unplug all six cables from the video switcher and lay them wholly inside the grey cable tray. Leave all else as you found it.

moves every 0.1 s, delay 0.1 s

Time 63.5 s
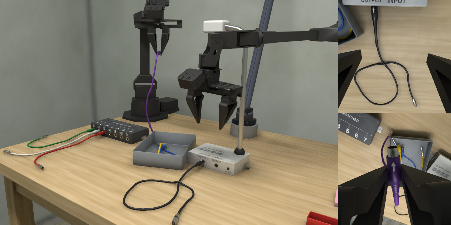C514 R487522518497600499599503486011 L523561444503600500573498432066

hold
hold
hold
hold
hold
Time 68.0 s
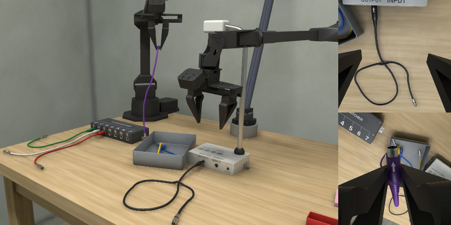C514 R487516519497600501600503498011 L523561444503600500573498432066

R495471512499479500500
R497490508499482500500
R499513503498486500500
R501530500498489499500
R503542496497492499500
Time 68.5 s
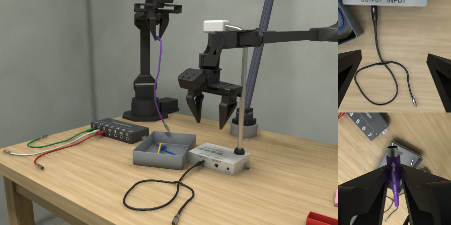C514 R486512522496600503597503526011 L523561444503600500573498432066

R505549492
R507554487497498500500
R509557484497501500500
R512564480497503500500
R514573476498506499500
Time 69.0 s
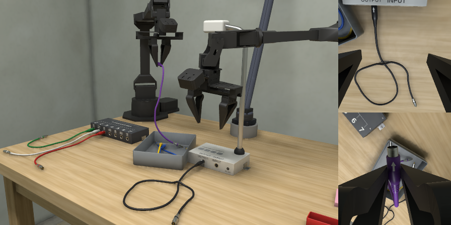C514 R487534517496600501596503529011 L523561444503600500573498432066

R515582472499509500500
R516585470498511500500
R517584469498513500500
R518580470498514500500
R519571470498515500500
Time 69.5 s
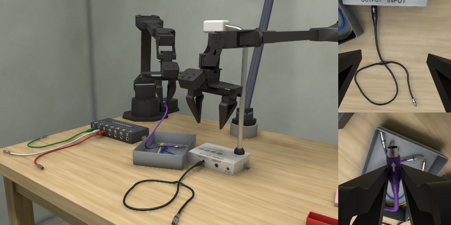C514 R492566506496600501599504515011 L523561444503600500573498432066

R519561470498516500500
R522548471498516499500
R524533471497516499500
R520519477497511499500
R514509484
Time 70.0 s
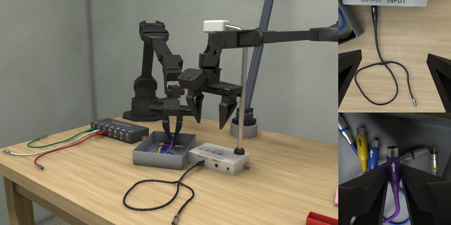C514 R499590497496600502600504492011 L523561444503600500573498432066

R508501490497502499500
R505496492
hold
hold
hold
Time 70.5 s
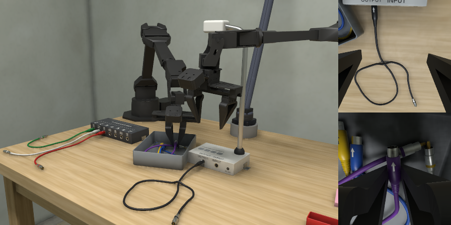C514 R501593495496600503599504489011 L523561444503600500573498432066

R501490496
hold
hold
hold
R501490496497500499517
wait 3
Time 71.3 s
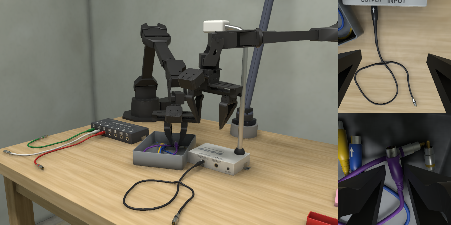C514 R501593495496600502599504489023 L523561444503600500573498432066

hold
hold
R499476497
R495462500497501500500
R476448509497506499500
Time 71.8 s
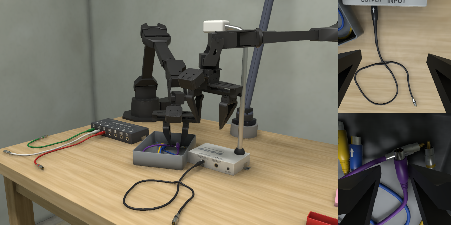C514 R501593495496600503599504489028 L523561444503600500573498432066

R454439518495513499500
R429448529495519499500
R413464537496522500500
R410478542496523500500
R411487544496523500500
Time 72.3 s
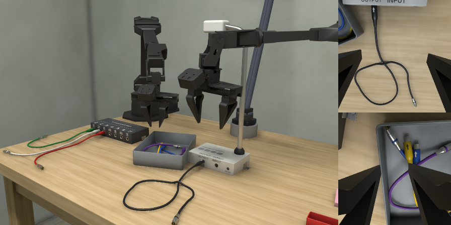C514 R480579505496600503596504471028 L523561444503600500573498432066

R413493545496522500500
R414498544496521500500
R417505543496521500500
R424510540496519501500
R442514531497514501500
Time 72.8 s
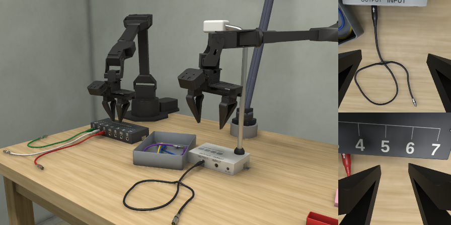C514 R447581523497600502583503444028 L523561444503600500573498432066

R461513521497508501500
R480508510
R491503504
hold
hold
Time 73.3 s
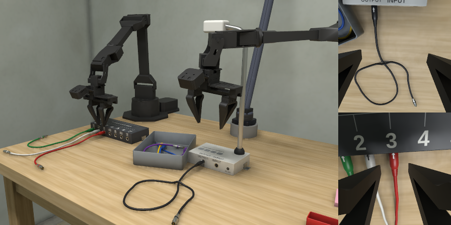C514 R435586530497600501577503437028 L523561444503600500573498432066

R498500500
R498510499
R499521499
R499526499
R500524500499500500472
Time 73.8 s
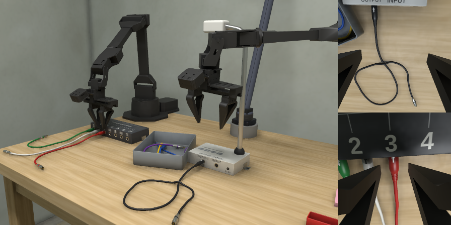C514 R435589530497600500577503437028 L523561444503600500573498432066

R500515500
hold
R500502499
hold
hold
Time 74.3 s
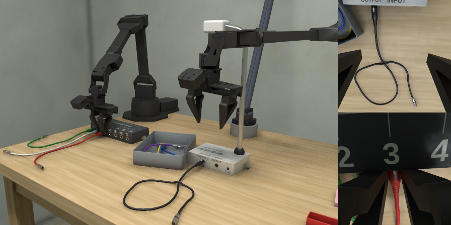C514 R435595530497600500577503437011 L523561444503600500573498432066

hold
hold
hold
hold
R496497493
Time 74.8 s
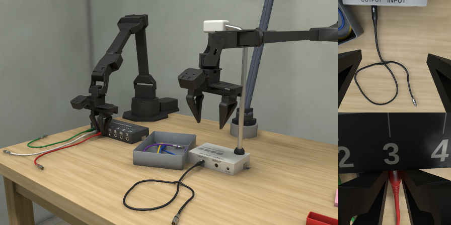C514 R435595530497600500577503437011 L523561444503600500573498432066

R492493487
R488492481
R483490476
R478487470
R475481465
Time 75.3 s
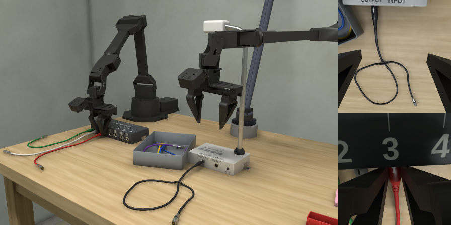C514 R434595530500600506578504438012 L523561444503600500573498432066

R476462464493499503500
R487447474497495502500
R499432481498492501500
R510420484497489502500
R529411487496486502500
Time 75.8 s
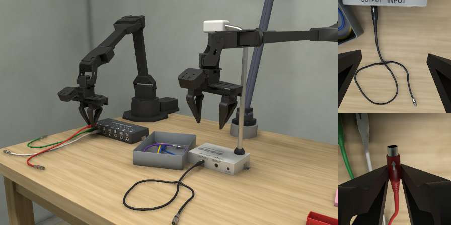C514 R428582521498600504580504440011 L523561444503600500573498432066

R547408490496484502500
R564407493496482501500
R575407496496481501500
R583409497496481501500
R587412498496482501500
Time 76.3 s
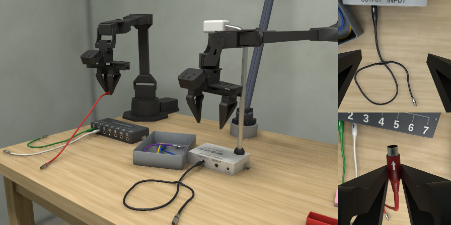C514 R448552518497600503591504459011 L523561444503600500573498432066

R584420499497483501500
R577429500497484500500
R564442501497487500500
R552457500497490500500
R539469500498493500500
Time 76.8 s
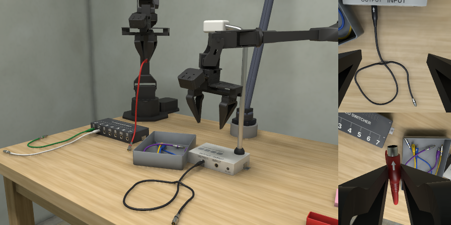C514 R478527518496600502598504480011 L523561444503600500573498432066

R527478500498495500500
R516485500
hold
hold
R502492499
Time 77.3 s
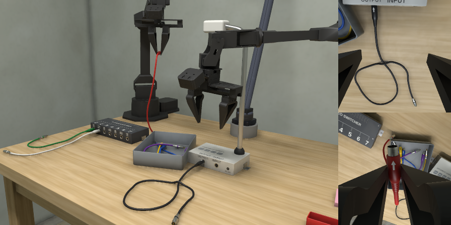C514 R487522518496600503599504485011 L523561444503600500573498432066

hold
hold
hold
hold
hold
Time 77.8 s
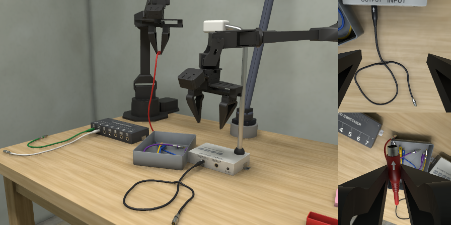C514 R487522518496600503599504485011 L523561444503600500573498432066

hold
hold
hold
hold
hold
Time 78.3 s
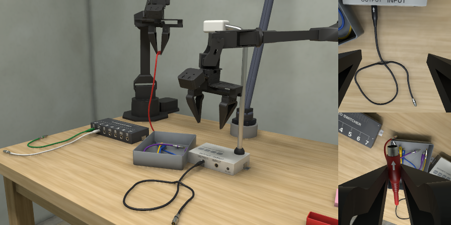C514 R487522518496600503599504485011 L523561444503600500573498432066

hold
hold
hold
hold
hold
